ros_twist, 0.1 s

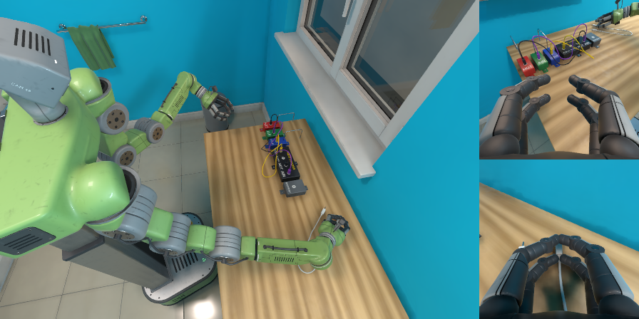R 729 -406 27, 82 27 -50, 31 -95 0, 0, tips 18 -4 145, 18 5 146, -18 8 145, -18 -8 145. L 563 271 174, 51 -66 -55, -79 -61 0, 28, tips 18 22 147, 18 -21 146, -18 -22 146, -18 22 146. Base. Camera 232 -520 924, 26 54 -80, 88 -47 -3

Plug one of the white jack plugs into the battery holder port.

right_twist: {linear: {x: -0.002, y: 0.011, z: 0.137}, angular: {x: -0.19, y: -0.01, z: 0.09}}
right_gripper: {position: 0.000}
right_thumb: {thumb_x: 0.000, thumb_y: 0.000, thumb_z: 0.000}
right_index: {index_x: 0.000, index_y: 0.000, index_z: 0.000}
right_middle: {middle_x: 0.000, middle_y: 0.000, middle_z: 0.000}
right_ring: {ring_x: 0.000, ring_y: 0.000, ring_z: 0.000}
left_twist: {linear: {x: 0.000, y: 0.000, z: 0.000}, angular: {x: 0.00, y: 0.00, z: 0.00}}
left_gripper: {position: 0.028}
left_thumb: {thumb_x: 0.000, thumb_y: 0.000, thumb_z: 0.000}
left_index: {index_x: 0.000, index_y: 0.000, index_z: 0.000}
left_middle: {middle_x: 0.000, middle_y: 0.000, middle_z: 0.000}
left_ring: {ring_x: 0.000, ring_y: 0.000, ring_z: 0.000}
cmd_vel: {linear: {x: 0.000, y: 0.000}, angular: {z: 0.00}}
